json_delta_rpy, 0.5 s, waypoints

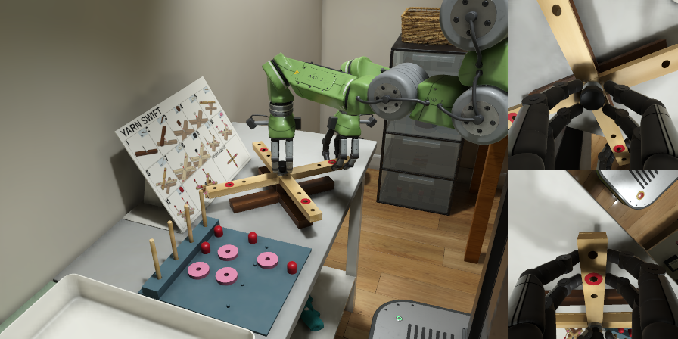R 367 -69 75, 15 13 -98, -65 76 0, 27, tips 18 -21 146, 18 21 146, -18 21 146, -18 -21 146. L 491 37 106, 0 0 -100, 29 -96 0, 26, tips 18 20 146, 18 -21 147, -18 -21 146, -18 21 147. Base. Camera 143 1050 703, 34 -80 -49, -93 -36 -5

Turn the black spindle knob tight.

{"right": {"position": {"x": 0.5, "y": 0.0, "z": -0.5}, "rotation": {"roll": 0.4, "pitch": 0.3, "yaw": 0.0}, "grip": 0.09, "thumb": {"thumb_x": -0.1, "thumb_y": 12.1, "thumb_z": -4.1}, "index": {"index_x": 1.0, "index_y": -18.9, "index_z": -6.9}, "middle": {"middle_x": 1.0, "middle_y": -18.0, "middle_z": -6.9}, "ring": {"ring_x": 1.0, "ring_y": 17.0, "ring_z": -6.0}}, "left": {"position": {"x": 0.3, "y": 0.7, "z": -0.5}, "rotation": {"roll": 0.0, "pitch": 0.1, "yaw": -3.9}, "grip": 0.10, "thumb": {"thumb_x": 0.0, "thumb_y": -6.5, "thumb_z": 0.0}, "index": {"index_x": 0.0, "index_y": 4.6, "index_z": -0.3}, "middle": {"middle_x": 0.0, "middle_y": 9.0, "middle_z": 0.0}, "ring": {"ring_x": 0.0, "ring_y": -9.2, "ring_z": 0.0}}, "base": {"forward": 0.3, "left": 0.0, "turn_left": 0.0}}
